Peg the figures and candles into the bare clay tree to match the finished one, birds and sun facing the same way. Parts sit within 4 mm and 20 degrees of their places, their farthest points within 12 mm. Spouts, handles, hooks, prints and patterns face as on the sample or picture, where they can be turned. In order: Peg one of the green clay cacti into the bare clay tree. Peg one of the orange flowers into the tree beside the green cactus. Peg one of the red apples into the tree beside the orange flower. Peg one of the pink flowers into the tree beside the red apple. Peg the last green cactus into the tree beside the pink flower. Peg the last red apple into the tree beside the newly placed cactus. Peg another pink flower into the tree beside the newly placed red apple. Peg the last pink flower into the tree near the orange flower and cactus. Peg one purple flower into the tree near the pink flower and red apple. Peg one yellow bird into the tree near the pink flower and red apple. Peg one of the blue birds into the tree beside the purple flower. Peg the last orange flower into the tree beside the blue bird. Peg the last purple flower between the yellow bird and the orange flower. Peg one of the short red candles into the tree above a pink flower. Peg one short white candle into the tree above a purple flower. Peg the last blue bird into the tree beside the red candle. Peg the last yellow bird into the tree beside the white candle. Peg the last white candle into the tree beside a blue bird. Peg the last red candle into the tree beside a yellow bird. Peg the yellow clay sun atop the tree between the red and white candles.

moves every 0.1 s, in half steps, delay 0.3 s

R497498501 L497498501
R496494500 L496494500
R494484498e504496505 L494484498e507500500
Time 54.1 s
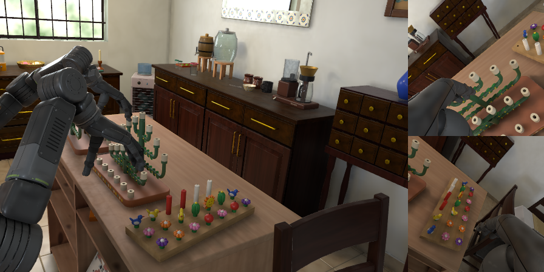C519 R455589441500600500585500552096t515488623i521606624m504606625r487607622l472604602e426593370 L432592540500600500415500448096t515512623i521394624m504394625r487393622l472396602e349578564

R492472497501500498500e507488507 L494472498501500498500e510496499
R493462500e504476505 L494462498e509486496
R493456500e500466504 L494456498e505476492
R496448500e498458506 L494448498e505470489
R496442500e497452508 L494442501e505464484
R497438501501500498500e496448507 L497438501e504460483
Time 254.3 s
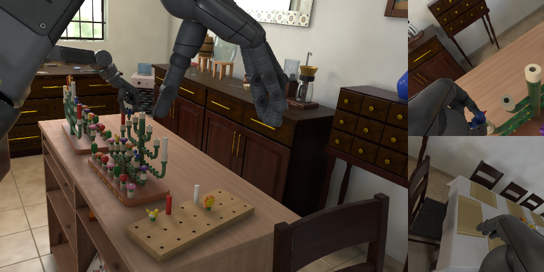C519 R505524345500600500599500516096t515488623i521606624m504606625r487607622l472604602e450531296 L437600592506599484411498454007t515469624i516439625m507455563r490457556l478458550e355541539

L499508498
hold
L501498497
hold
hold
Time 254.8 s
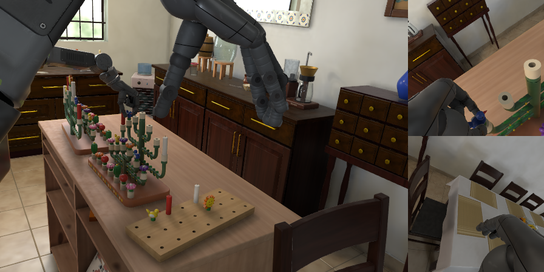C519 R505524345500600500599500516096t515488623i521606624m504606625r487607622l472604602e450531296 L437602592506599484411498454007t515469624i516439625m507455563r490457556l478458550e355542539

hold
L499498498
hold
Lt502491498i501509498
Lt501496499i501504499
L501496497t500501500i500500499
Li500499500
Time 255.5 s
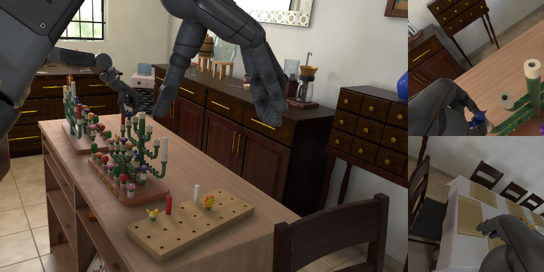C519 R505524345500600500599500516096t515488623i521606624m504606625r487607622l472604602e450531296 L437602592506599484411498454007t515468624i515439625m507455563r490457556l478458550e355542539

Lt500502500i500498500
Lt500502500i500498500
Lt500503500i500497500
L499484498i500496500m500500502r500501502l500501501
L500470500t500502500m500501506r500501504l500501503
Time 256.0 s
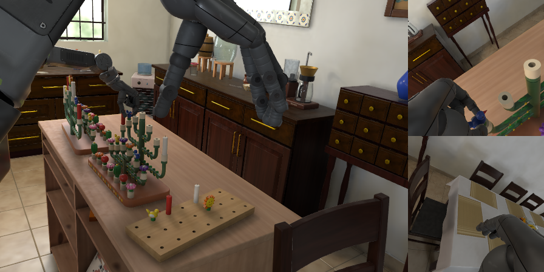C519 R505524345500600500599500516096t515488623i521606624m504606625r487607622l472604602e450531296 L437602592506599484411498454010t515470624i515437625m507455563r490457556l478458550e355542539

L501452497t500502500i500498500r500502507l501502506
L503442492502504499500t500502500i500498500m500500506l501501504
L508432477502508499500t500505500i500496500m500500502r500500503
L513430460503514497500m500500502r500500502l500500502
L521428438504520498500m500500502r500500502
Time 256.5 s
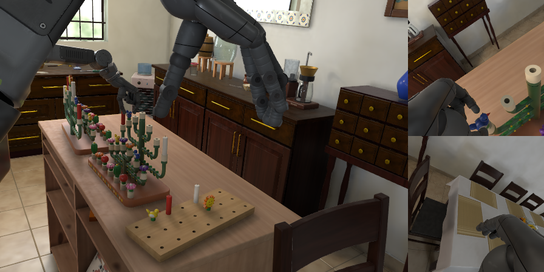C519 R505524345500600500599500516096t515488623i521606624m504606625r487607622l472604602e450531296 L437598592506599484411498454014t515473624i516433625m507456568r490459560l478459554e354541539

L527432421504526498500m500500504r500501503
L533446405503530501500r500500502l500500502
L538462396503534501500
L539482394503538501500r500500501
L539498394502540499500l501501501
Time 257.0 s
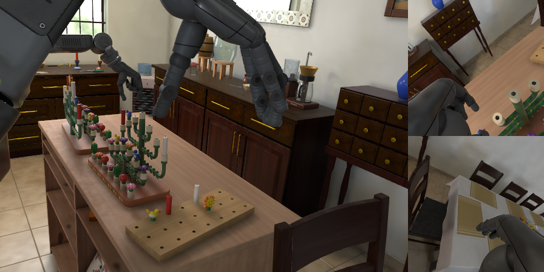C519 R505524345500600500599500516096t515488623i521606624m504606625r487607622l472604602e450531296 L441581581505599486406500466021t515478624i516429625m507456572r490460564l478460557e351537537

L537508399502540499500
L534516402503540501500
L533518410504540500500
L533522410504540498500
L532524412504540498500
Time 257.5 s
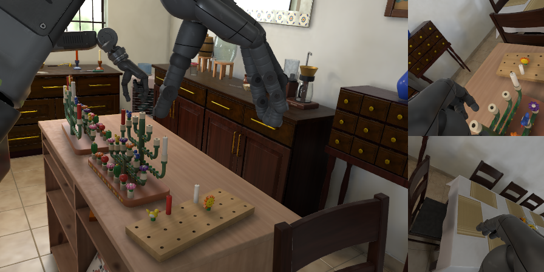C519 R505524345500600500599500516096t515488623i521606624m504606625r487607622l472604602e450531296 L449578556501599488400500497021t515478624i516428625m507456574r490460566l479461559e353539538

L531526415502540499500
L530528417502540499500
L529532420504540498500
L527538421504540498500
L528544423503538497500
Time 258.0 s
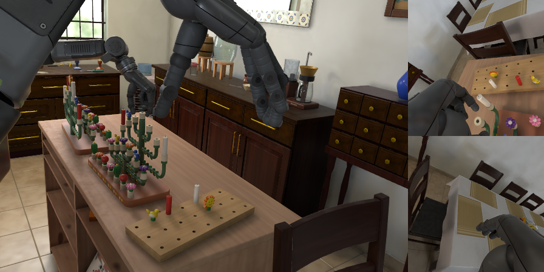C519 R505524345500600500599500516096t515488623i521606624m504606625r487607622l472604602e450531296 L457583534497600492405500531021t515478624i516428625m507456574r490460566l479461560e360546541

L528548423503540497500
L528554423503540497500
L528558423504540498500
L525564422504540498500
L527570421503538497500
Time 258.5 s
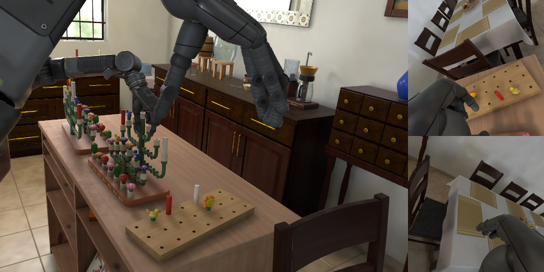C519 R505524345500600500599500516096t515488623i521606624m504606625r487607622l472604602e451531296 L464593516497600496421500561021t515478624i516428625m507456574r490460566l479461560e373558544

L526574419501538497500
L528576423501534497500
L525576426501530497500
L520570439501524497500
L514560452501518497500
